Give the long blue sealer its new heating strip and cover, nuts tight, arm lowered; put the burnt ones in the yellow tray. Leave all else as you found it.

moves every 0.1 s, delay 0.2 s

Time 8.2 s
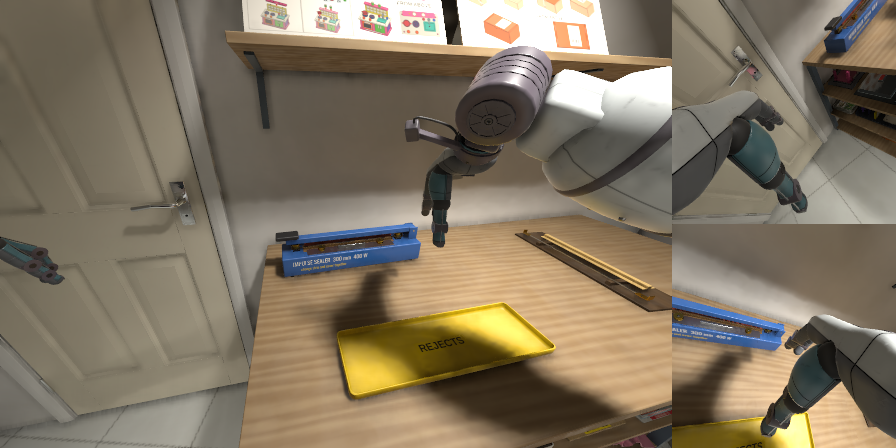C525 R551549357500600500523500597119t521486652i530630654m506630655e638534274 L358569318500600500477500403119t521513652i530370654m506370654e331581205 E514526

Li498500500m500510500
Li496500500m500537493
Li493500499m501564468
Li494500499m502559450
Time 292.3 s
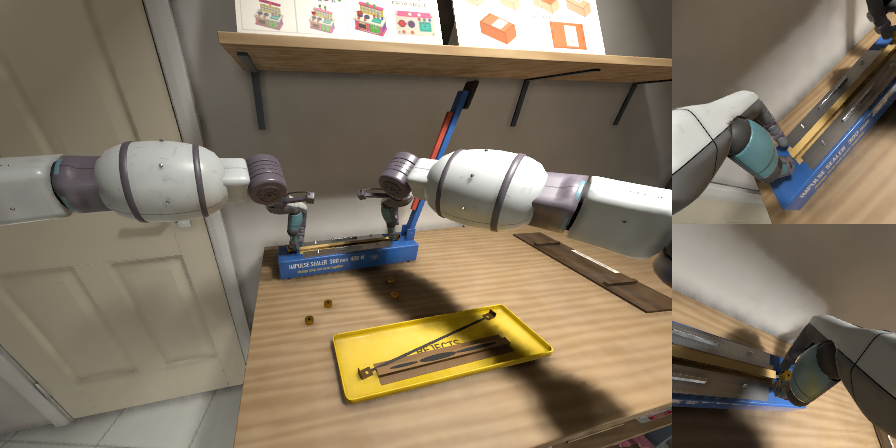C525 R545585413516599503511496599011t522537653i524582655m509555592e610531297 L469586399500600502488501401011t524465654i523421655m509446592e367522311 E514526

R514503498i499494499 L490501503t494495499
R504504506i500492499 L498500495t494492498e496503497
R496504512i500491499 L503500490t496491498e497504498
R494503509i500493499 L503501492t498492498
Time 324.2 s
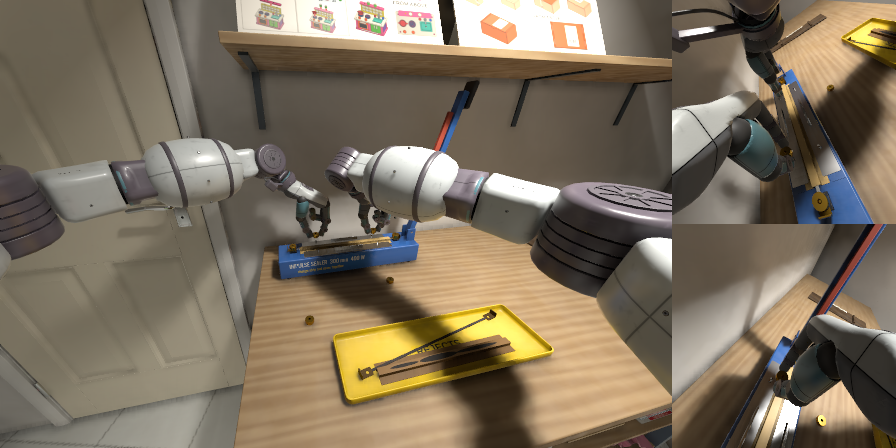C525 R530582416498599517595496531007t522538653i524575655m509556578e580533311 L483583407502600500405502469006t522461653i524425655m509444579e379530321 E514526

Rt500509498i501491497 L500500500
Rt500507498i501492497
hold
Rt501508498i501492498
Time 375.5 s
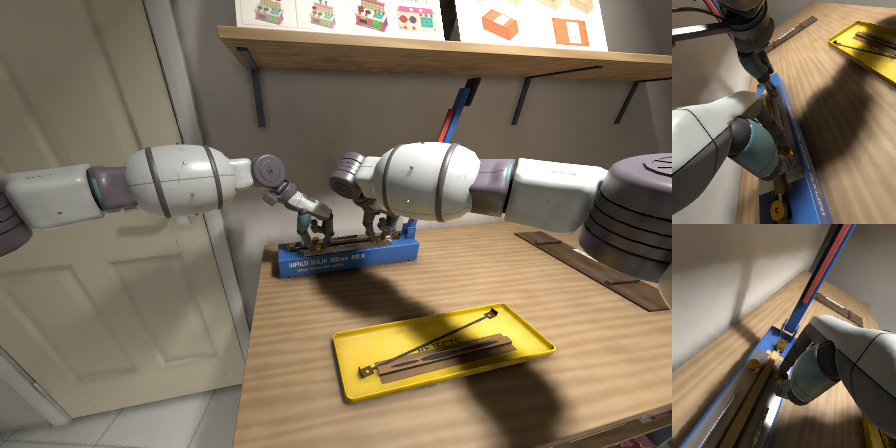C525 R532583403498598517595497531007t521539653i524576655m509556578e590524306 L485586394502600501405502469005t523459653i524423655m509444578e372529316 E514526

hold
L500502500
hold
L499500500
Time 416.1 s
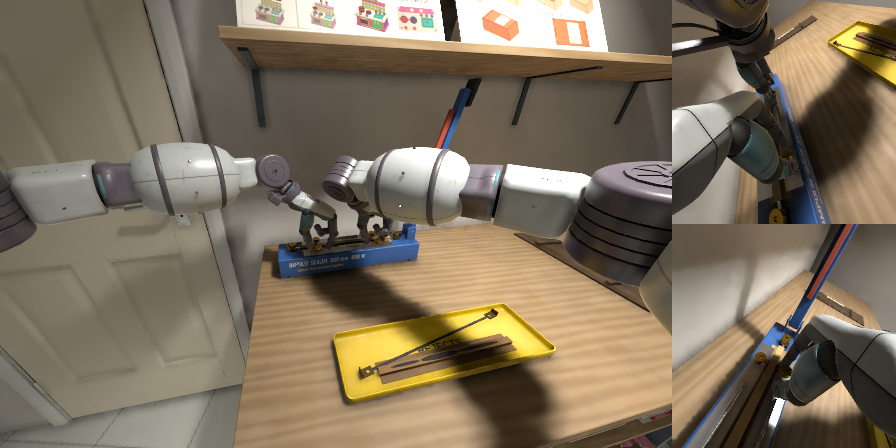C525 R529585402498598518595497531015t523537653i523590656m509555592e589526307 L487586395501600500405502469016t524469654i523420655m509446592e375527318 E514526

R500498487t499499500i501486498 L490500492t497491498
R505499497i501487498 L491500490t498492498
R511501508i501491498 Lt500497499
R509502516 Lt501501500
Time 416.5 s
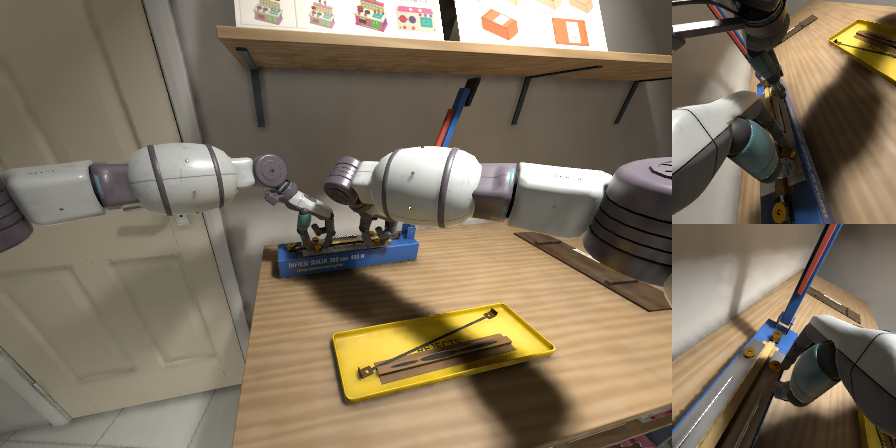C525 R530584398498598518595497531010t522536653i523578655m509555592e592525306 L485586394502600501405502469010t520462653i523419655m509446592e373527316 E514526

R502503517i500499499 Lt502502501
R496503512i500501500
Ri500501500
Ri500501500 Lt500501500
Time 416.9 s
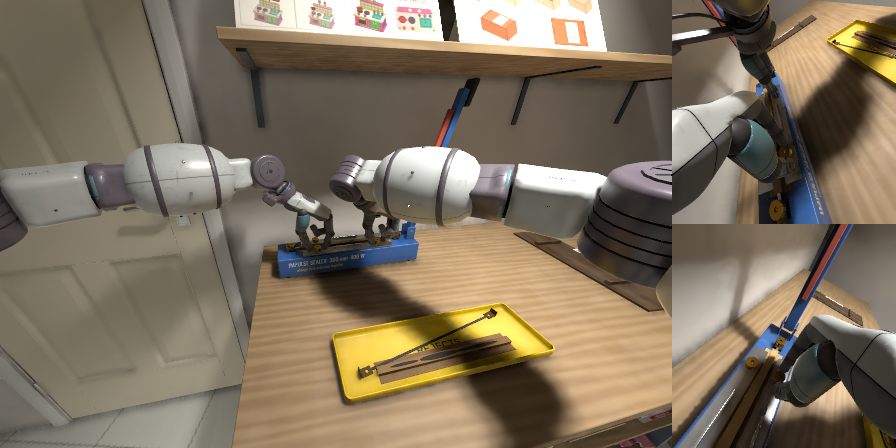C525 R532585404498599517595497531010t522536653i524577654m509555592e590526306 L485587394501600501405502469011t521464653i523419655m509446592e372527316 E514526

hold
R501500499 L499500500
R502499494i499500500 L493500503
R504497488500501500500 L487499504i500502499
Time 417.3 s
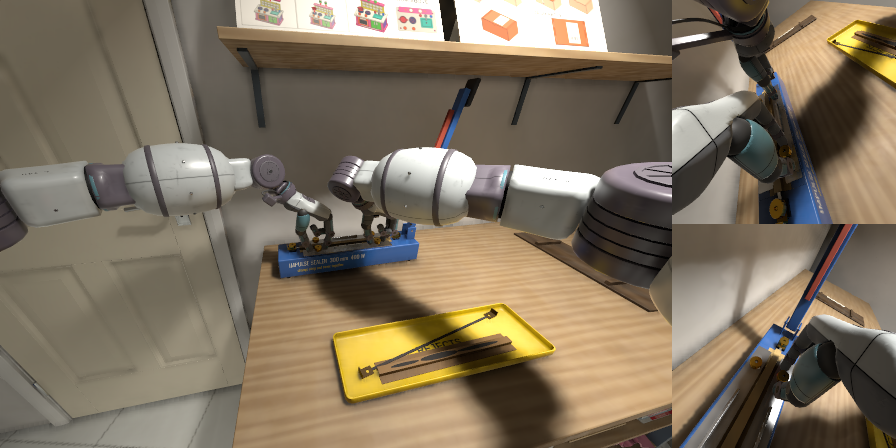C525 R532585404498598517595497531011t522536653i524579654m509555592e590526307 L485586394501600501405502469012t521464653i523419655m509446592e372527316 E514526

R507496488 L490499499499500500500
R510498493i500501501e510495495 L497499492i500507498
R507500501500500500500 L501499488i501511498
R501501507i500501500 L501499486i502513498
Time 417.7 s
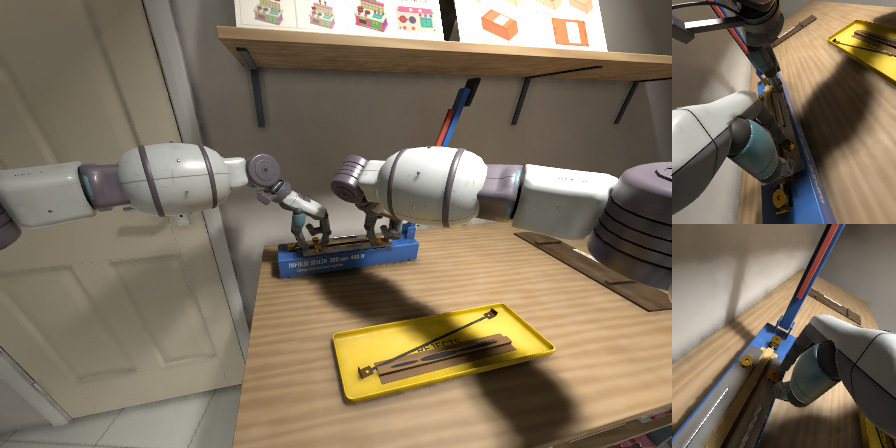C525 R535584400498598518595497530011t522536653i523579655m509555592e594525305 L482586393502600500405502469016t521464653i522411656m509446592e371527315 E514526

R497501511 L499498485i502515497e493502495
R498501513 L499498487i502515497
R499501514 L509499496
R498501513t506504499 L522500507i499499501
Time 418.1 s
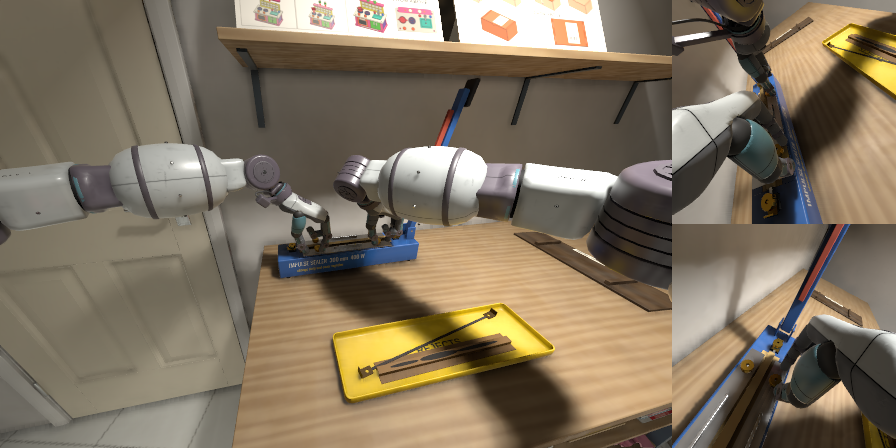C525 R535584404497598517595497530015t517532653i523580655m509555592e592526306 L483585388501600500405501469009t521465653i524424653m509446592e368527313 E514526

R489502506t506506499 L520502512i499494502
R479502496 L508503512i499493502
R481500490e493497502 L498501512
R492498488t499500500 L496500512i500498500
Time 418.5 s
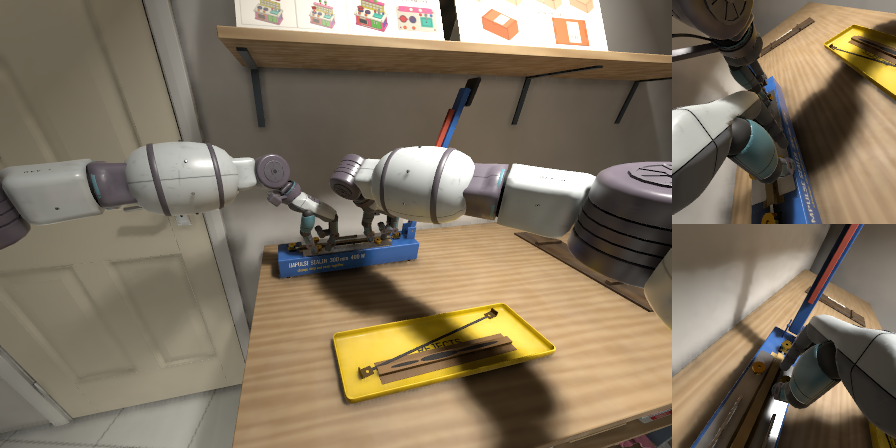C526 R530585405497598517595497530011t523536653i523580655m509555592e587527307 L488586391501600500405501469011t523466654i523422655m509446592e373526317 E514526

R501499487i500494499 L498501514
R502500485i500489498 L499501512t495495499
R499499485t499499500i501487498 L489500504t495492498
R500499487i501486498 L477500495t497490498
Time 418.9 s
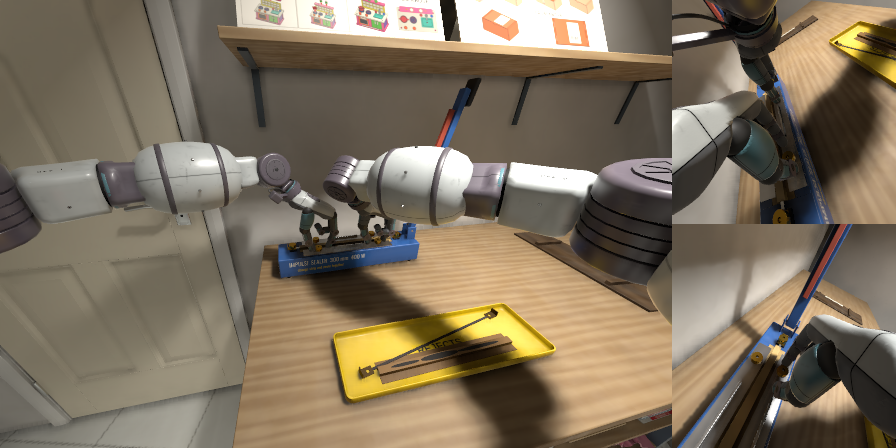C525 R529584401498598518595496530015t522537653i522589656m509555592e589525306 L487586396501600500405501469018t523471654i523420655m509446592e376527318 E514526

R509499495i501488498 L480500490
R520500505 L493500489t501500500
R519501511i500502500 L502501487t502502501i501509499
R508502512i499505501e497498501 L502500486i502513498
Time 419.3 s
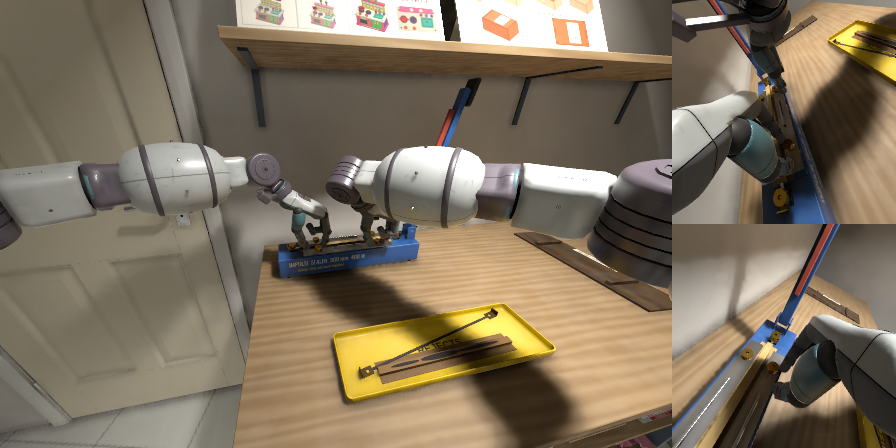C525 R533584399498598518595497530009t522536653i524574654m509555592e594526305 L482586394502600500405502469014t520462653i522409656m509446592e371527315 E514526

R498501512i499505501 L499498485i502514498
R497500513 L499497486i502513497e494503496
R499501513i500502500 L510499496i501511498e504500503
R499502513t505504500i500501500 L523502507i499500500e517497513
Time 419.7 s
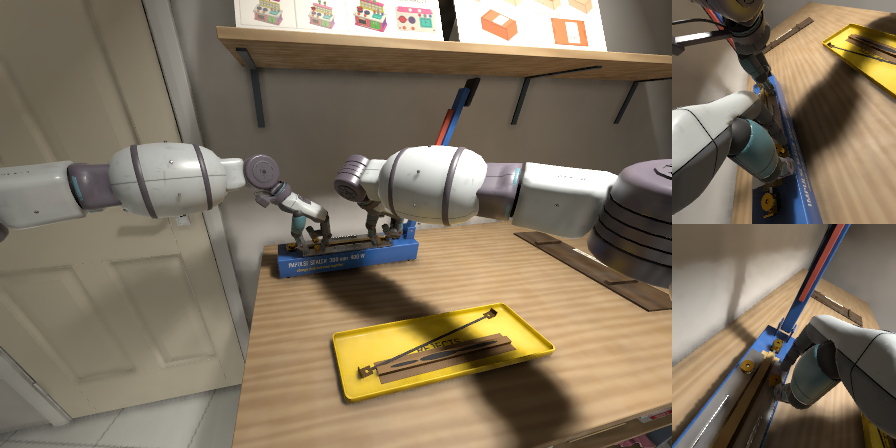C525 R535584404497598517595497530014t518533653i523579655m509555592e592526306 L483585388502600500405502469009t521464653i524423654m509446592e368527313 E514526

R489502506t505505500 L520502513i499495501e516498512
R479502496t505507500 L508502513i499494501
R481500490 L498501512
R492498488t499500500 L496500512
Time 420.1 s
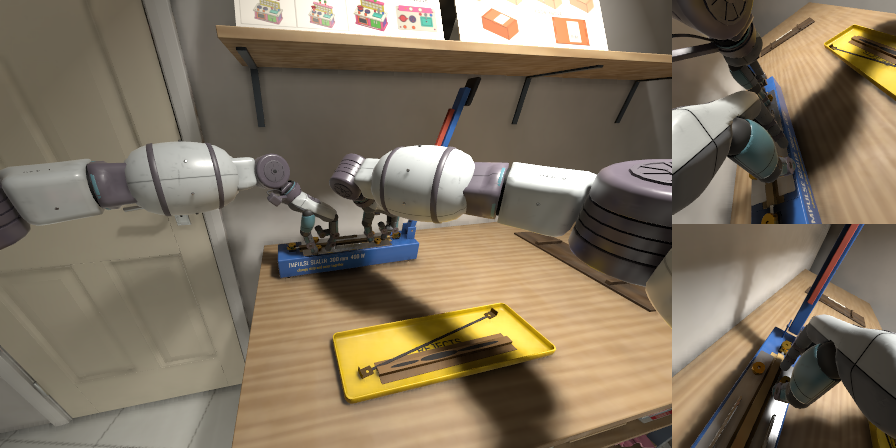C526 R530585405497598517595497530011t523536653i523580655m509555592e586526307 L488586391501600500405501469011t523465654i523421654m509446592e373526317 E514526

R500499487i500494499 L498502514t495498499
R502499486t498498500i500489498 L499501512
R500499485i501487498 L488501504t494493498
R500498486i501486498e508495496 L477500495t496490498
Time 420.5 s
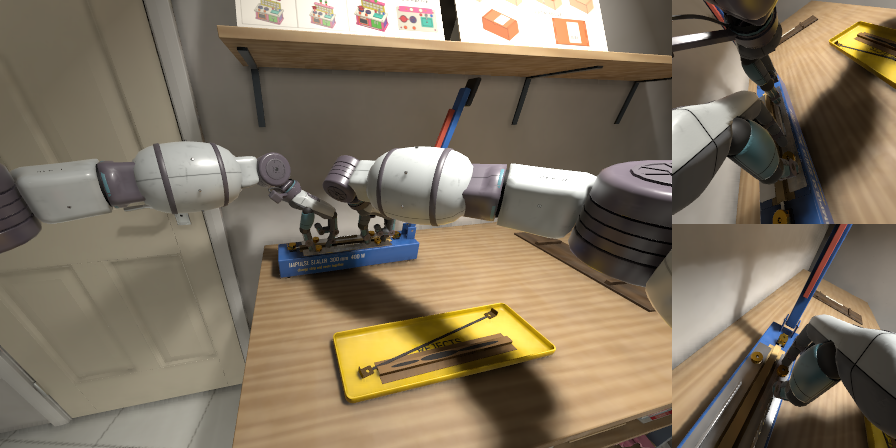C525 R529584401498598518595497530015t522536653i522589656m509555592e589526307 L487586396501600500405501469018t523471654i523420655m509446592e376527318 E514526

R509498495i501488498e510496495 L480500490
R520499505e511497495 L493499489t501499500
R519503511i500502500 L502501487t502502501i501509499
R508502512i499505501 L503501486i502513498
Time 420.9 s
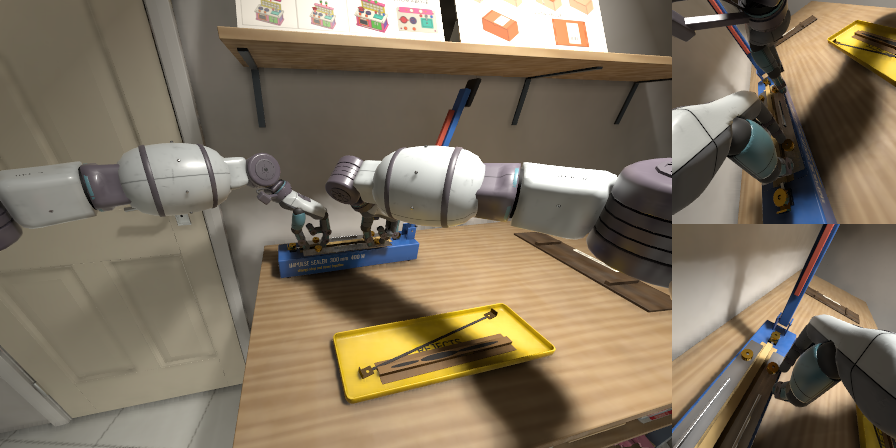C525 R533584399498598518595497530009t522536653i524574654m509555592e594525305 L482586394502600500405502469014t519462653i522409656m509446592e371527315 E514526

R498500512i499505501 L499498485i502514497
R497500513 L498497487i502513498
R498501513i500502500 L510499496t501500500i502510498
R499501513t506504500 L523502507i500500501
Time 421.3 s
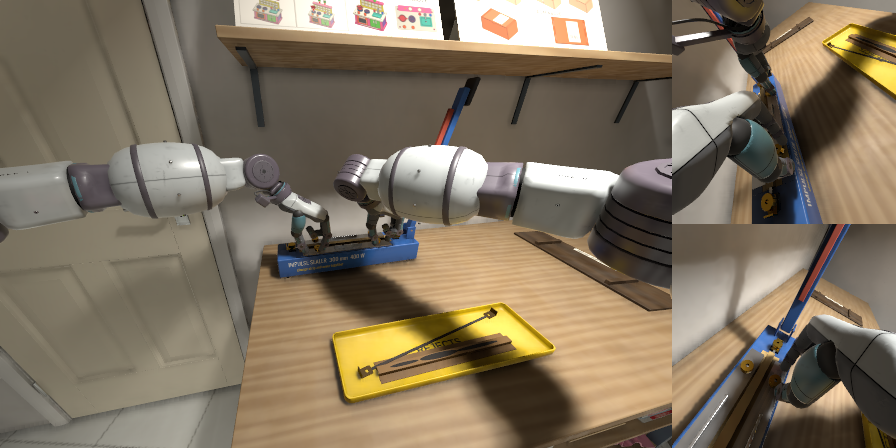C525 R535584404497598517595497530014t517532654i523579655m509555592e592526306 L482585388502600500405502469010t521464654i524423654m509446592e368526313 E514526

R490502506t506505499 L520503512i499495501
R479502497t505507499 L508502513e509504508
R480500490t502505499 L498501512i499497500
R492498488t499500500 L496500512
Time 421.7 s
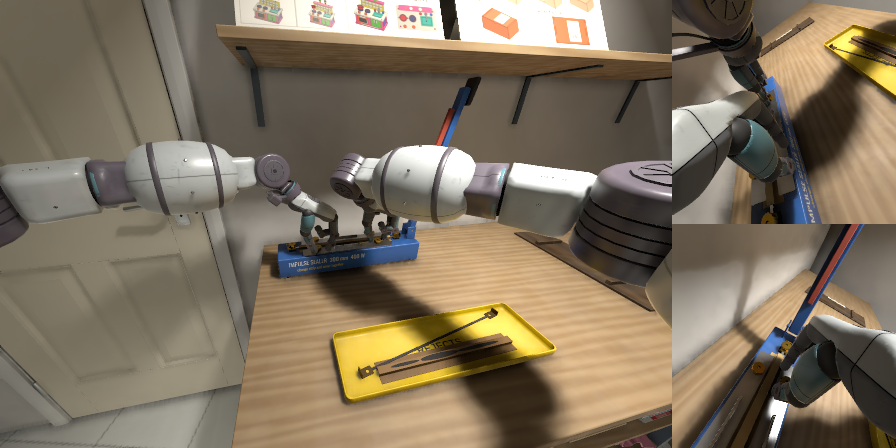C526 R530585405497598517595497530011t523536653i523581655m509555592e586526307 L488586391501600499405501469011t523465654i523421655m509446592e373526317 E514526

R501499487t498498500i500494499 L498501513t496498499i500499500
R502499485i500489498e509495496 L499501512t494496498
R500499485i500487498 L488500505t494493498
R500499487i501486498 L477500496t496490498
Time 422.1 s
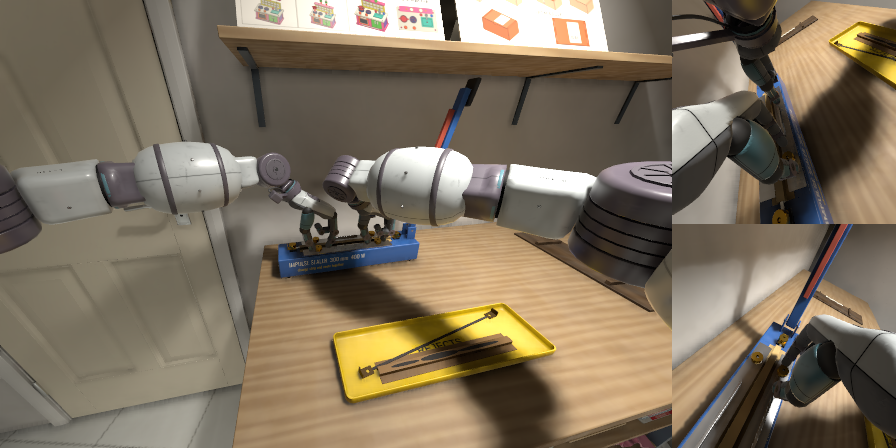C525 R529584401498598518595497530016t522536653i522589656m509555592e589525307 L487586396501600499405501469018t523471654i523420655m509446592e375527318 E514526

R510499495t499500500i501488498 L481499490
R520500505 L494500488t501500500
R519501511i500502500 L501501487t502502501i501509499
R508502512i499505501 L502501486i502512498
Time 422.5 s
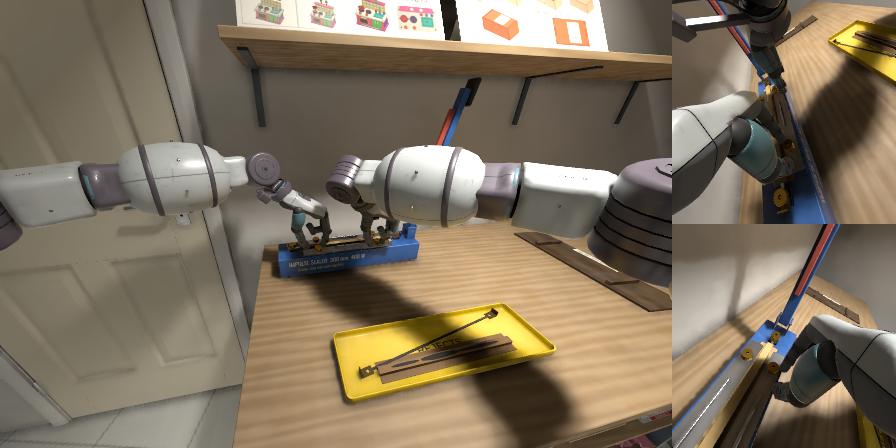C525 R533584399498598518595497530009t521536653i524574654m509555592e594525305 L482585394502600500405502469014t519462652i522410656m509446592e371527315 E514526

R498501512i499505501e492499503 L499499485i502513498
R497501512e490497504 L499498487i502513498
R499501513t504502500i500502500e491501504 L510499496i501510498
R499502513t506503500e491503504 L523502507i499500500
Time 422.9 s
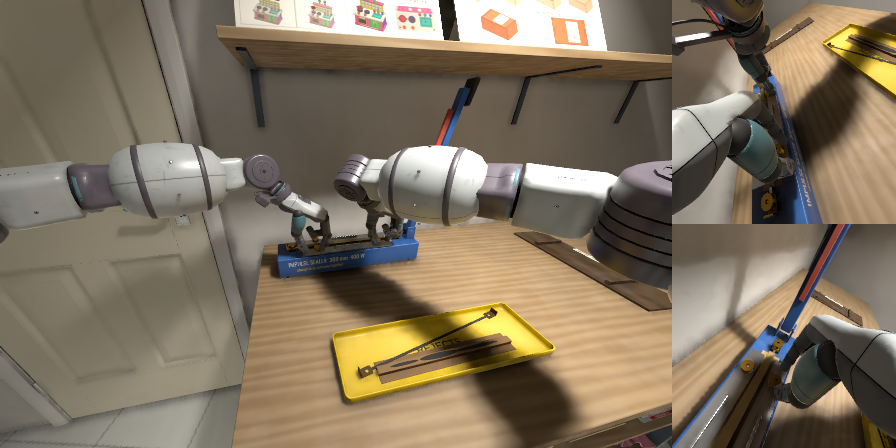C525 R535584404497598517595497530014t517533653i523579655m509555592e592525306 L483585388502600500405502469010t521464653i524423654m509446592e368527313 E514526

R489502506t506505500e488502505 L520503513i499495501
R479502497t505506500e485500506 L507503513i499494501
R481500490e494500502 L498500512
R492498488t499500500e502497499 L497499512
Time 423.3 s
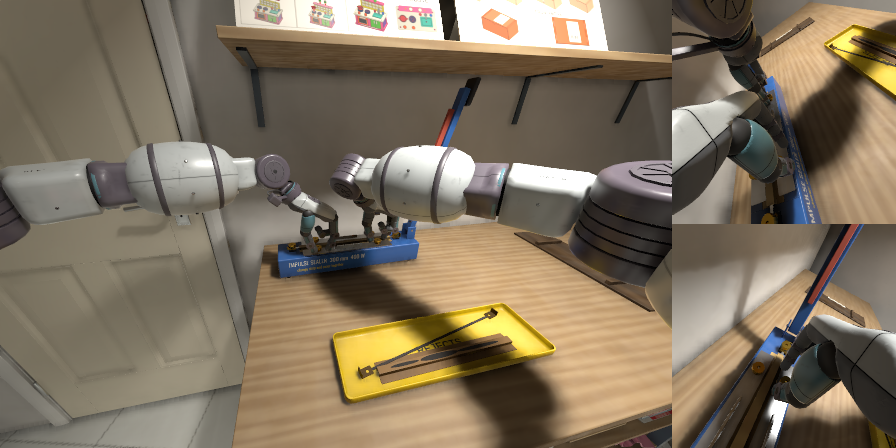C526 R530585405497598517595497530011t523536653i523581655m509555592e586526307 L488586391501600499405501469012t523465654i523421655m509446592e373526317 E514526

R501500487t498499500i500494499 L498501513t496498499
R502499486i500489499 L500501512t495496498
R500499485t499499500i501487498 L495501503t495492498
R499499487i501487498 L491500493t496490498
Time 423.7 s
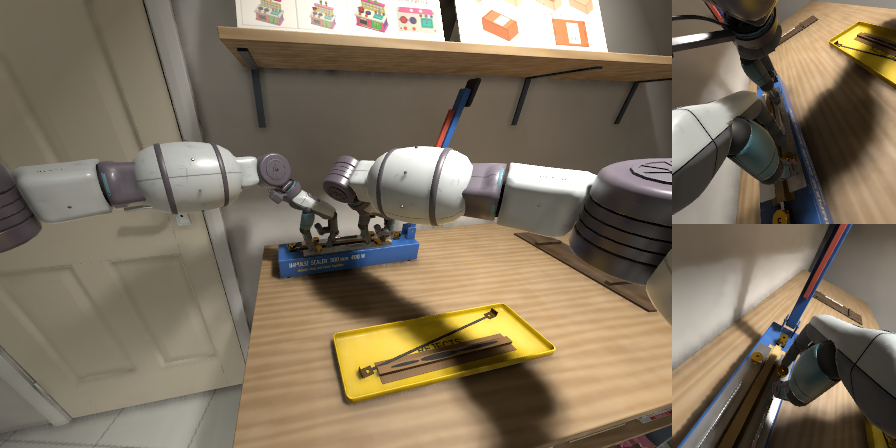C525 R529585401498598518595496530015t522537653i522588656m509555592e589525307 L487586396501600500405501469018t523471654i523420655m509446592e376527318 E514526

R505500497i501488498 L492500491t498490498
R511501509i501493498 Lt500494499
R510503516i500499500 Lt502501500
R502504516i499503501 Lt502503501
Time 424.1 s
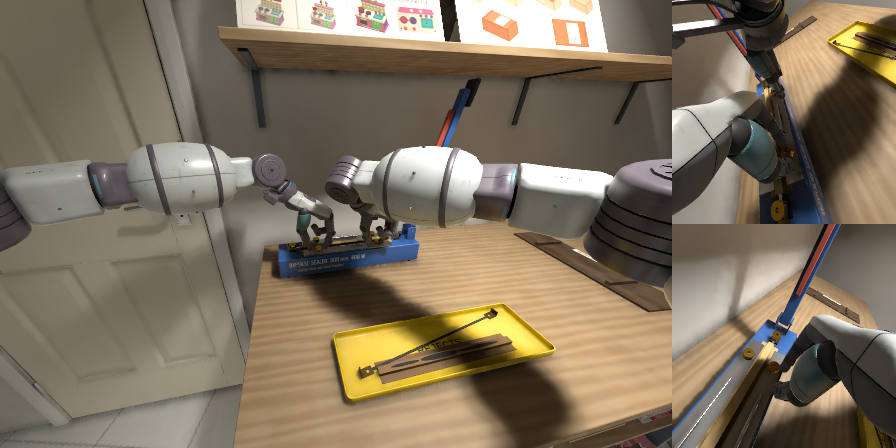C525 R532584400498598518595497530008t522536653i524573654m509555592e592526306 L485586394502600500405502469008t519461652i523419655m509446592e373527317 E514526

R497503511i499505501 Lt502504501
Ri499503500
Ri499502500
L500499499
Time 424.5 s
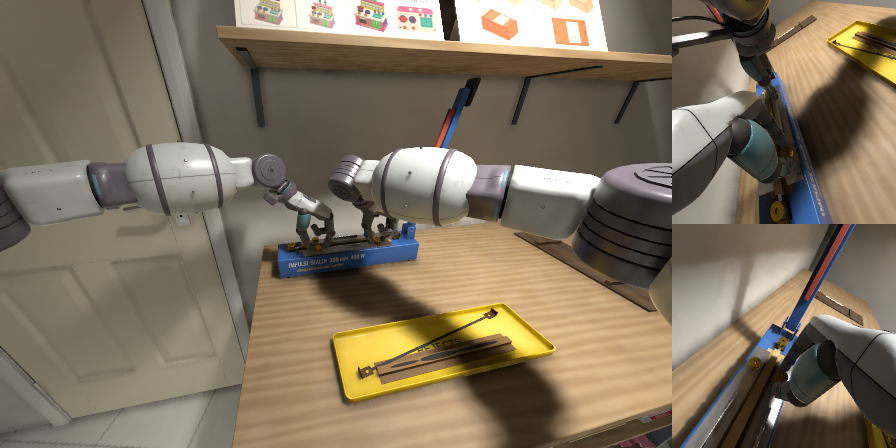C526 R532585404498598517595497530011t522536653i523579655m509555592e590527307 L485586394501600500405501469011t521464653i523419655m509446592e373527316 E514526

hold
hold
R503500494i500501500e506496497 L492501502
R507499488 L486500503501500500500e492507494
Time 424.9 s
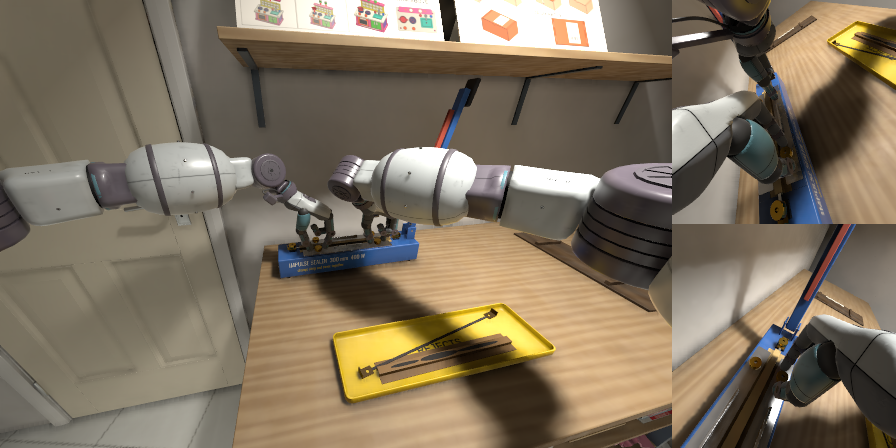C525 R532585404498598518595497530011t522536653i523580655m509555592e590527307 L485586394501600500405501469011t521464653i523419655m509446592e373527316 E514526

R510498488 L490500498e492506495
R510499493 L498501492i501506499
R506500502 L501500488i501510499
R500502508 L500500486i502511498
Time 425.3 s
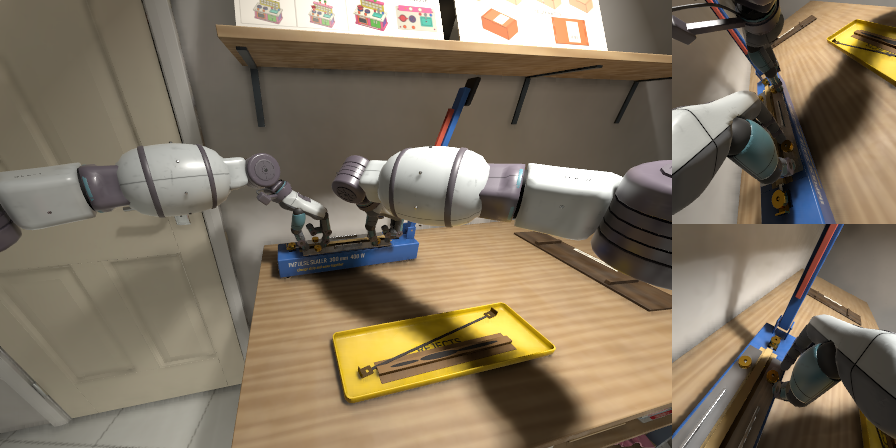C525 R535584400498598518595497530012t522536653i523581655m509555592e595525304 L482586393502600501405502469015t521464653i522412656m509446592e370528314 E514526

R497501512 L499499485i502513498
R498501513 L500499488i502513497
R499502514 L512500498
R498503513t506504500e489497504 L523501508i499498500
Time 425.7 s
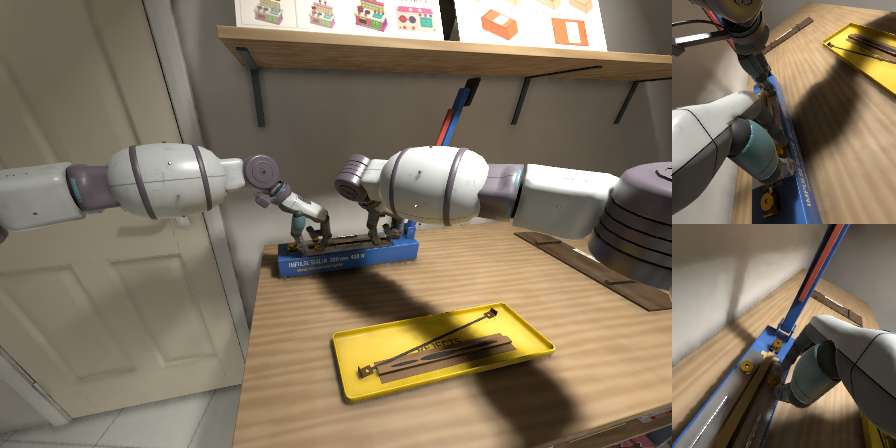C525 R535584404497598517595497531015t517532654i523581655m509555592e593526306 L483585388502600501405502469010t521465653i524424654m509446592e368527313 E514526

R488503506t507506499 L519502513i499494501
R479501496t506508499 L506502513
R482500490t503505499 L498501512i499497501
R494498488t499500500 L497500512i500499501
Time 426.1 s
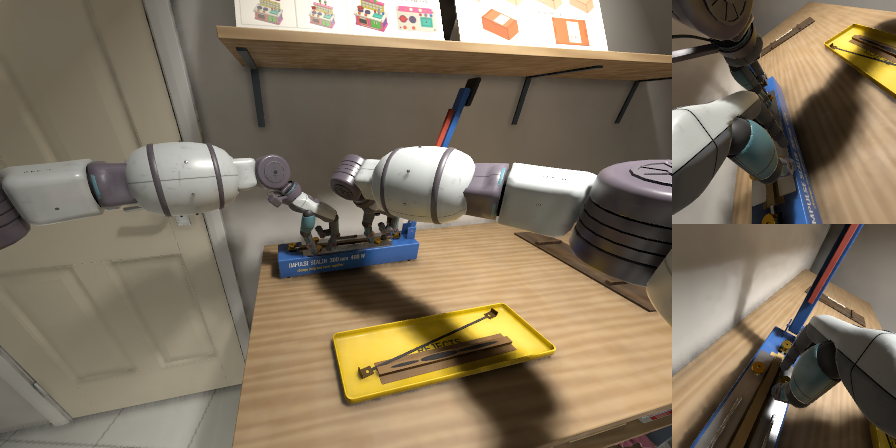C526 R530585405497598517595497530011t523536653i523581655m509555592e587526307 L489586391501600500405501469012t523466653i523421654m509446592e373526317 E514526

R502499487t497499500i500494499 L499501514t495498500
R502500486i500490498 L498502512t494495499
R500499486t499499500i501489498 L487502504t493491499
R501499488i501488498 L476502496t493489498
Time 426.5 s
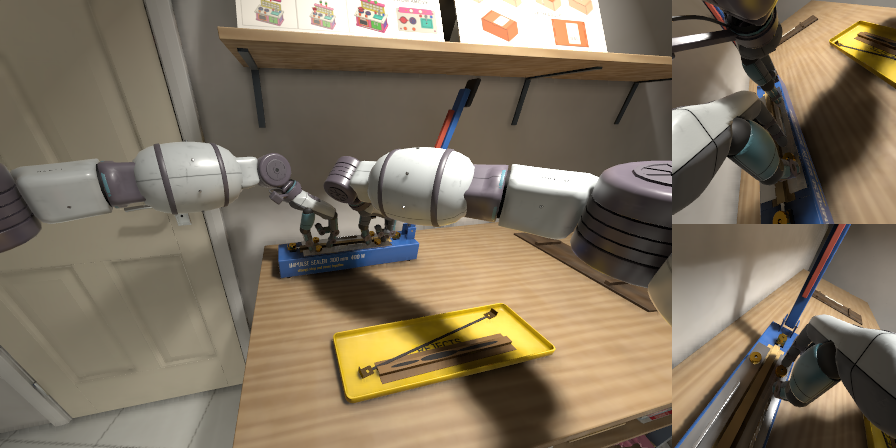C525 R529585401498598518595497530014t522537653i522587656m509555592e590526307 L488586396501600500405501469019t525472655i523420655m509446592e376527318 E514526

R511499497t500499500 L482500490e484505490
R521500506e511498495 L494499489t501500500
R519501512i500503501e505496497 L502501487t503502500i501509498
R507501512i499505501e497499501 L502499486i502512498
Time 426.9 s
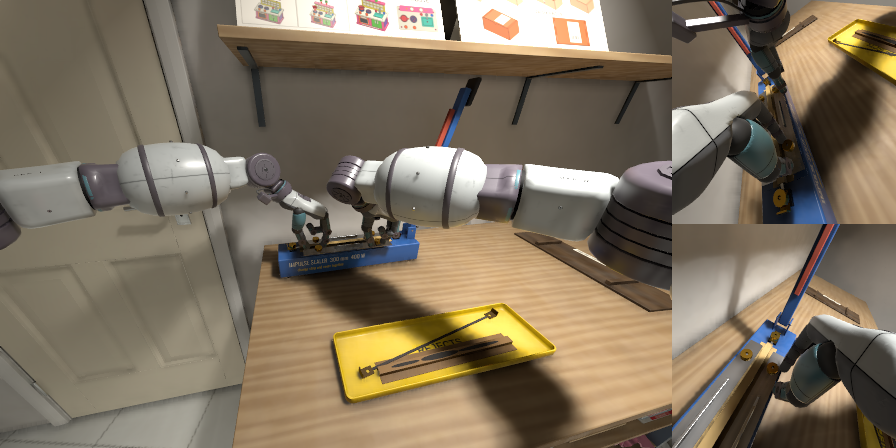C525 R534584399498598518595497530009t521536653i524575654m509555592e595525304 L482586393502600501405502469014t519462653i522410656m509446592e371528314 E514526

R497502511 L499499484i502513498
R497501513 L500498487i501511498
R498502515 L512500498i501508498
R497503513t508503501 L523501508i500499500
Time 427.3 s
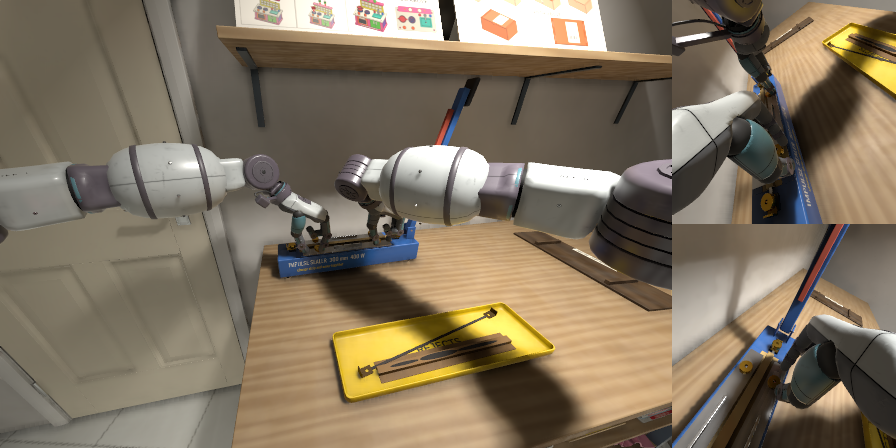C525 R535584404497598517595497531014t515534653i523580655m509555592e593526306 L483585388502600501405502469009t521464653i524423654m509446592e368527313 E514526

R487504506t510505501 L519503513i499495501
R478504497t509507500 L506503514
R483501490t503505499e495497501 L498502513
R494498488t499500499 L497500512
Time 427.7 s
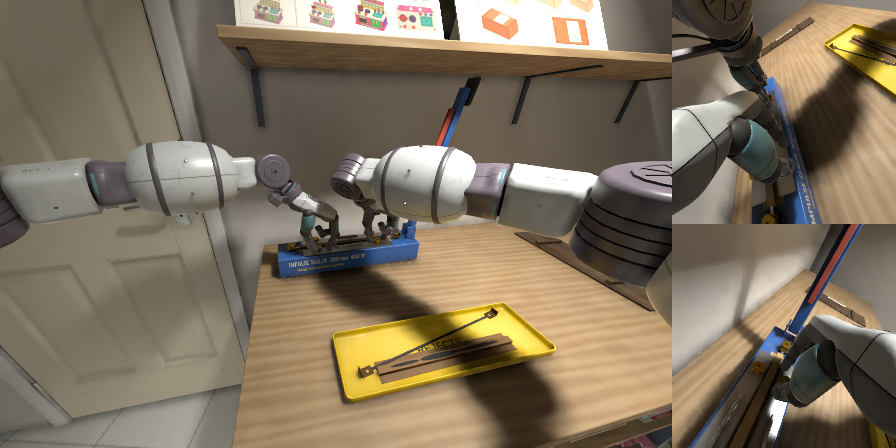C526 R530585405497598517595497530011t524537654i523580655m509555592e587527307 L489586391501600500405501469011t524465653i523421654m509446592e373526316 E514526

R501499487t497499500 L499501513t494498500
R501500486t497498500i500491498 L499501512t492496499
R500500486i501489498 L494501504t490493498
R501500488i501489498 L490501496t489489498e489504493
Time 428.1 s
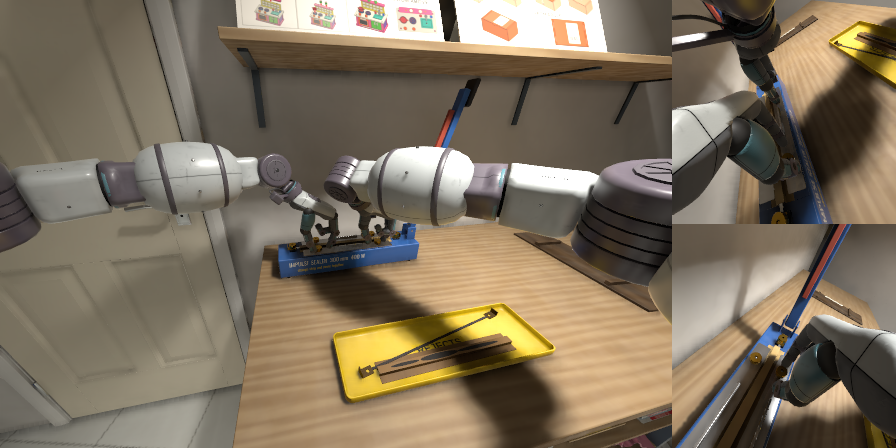C525 R529584401498598518595496530014t522536653i522587656m509555592e590526307 L488586396501600500405501469019t528472655i523420655m509446592e376526319 E514526

R512500497i501492499 L492501493t494489498e491504495
R522500506i500496499 Lt498493499
R519500512i500503500 Lt503501500
R506503512 Lt504504501
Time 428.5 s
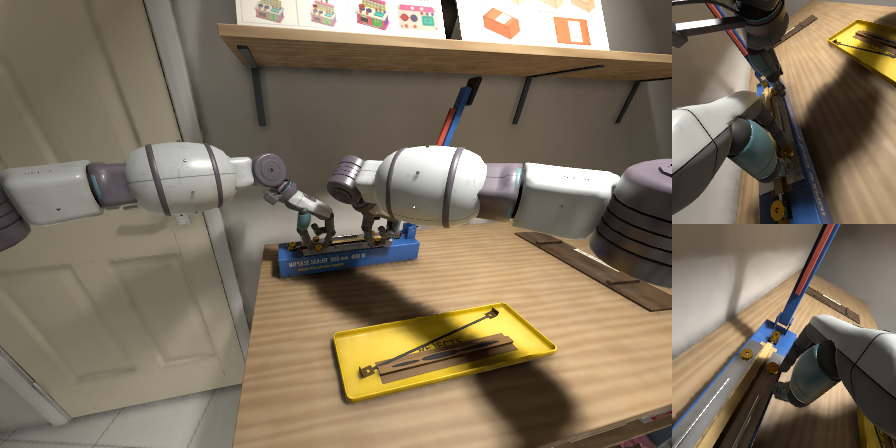C525 R534584399498598518595497530009t522536653i524576654m509555592e595525304 L485586394502600501405502469007t517460652i523420655m509446592e373527316 E514526

R498502512i500504501e492499503 Lt505504501
R497501513e490499504
R499502514t505501501i499501501e490499504 Lt501501500
R498504513t507503500e490501504
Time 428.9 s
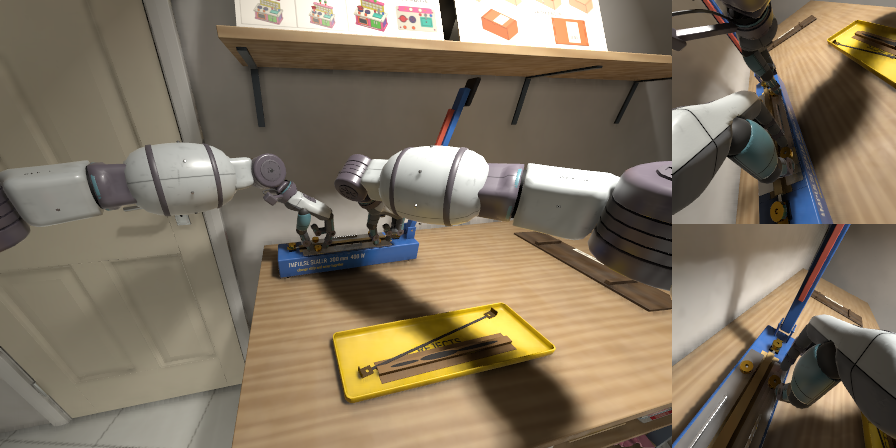C525 R535584404497598517595497531014t516533653i524580655m509555592e592526306 L485586394502600501405502469011t521464653i523420655m509446592e373527317 E514526

R487504506t510505500
R477505498t513507500
R483503492
R495498489t499501500
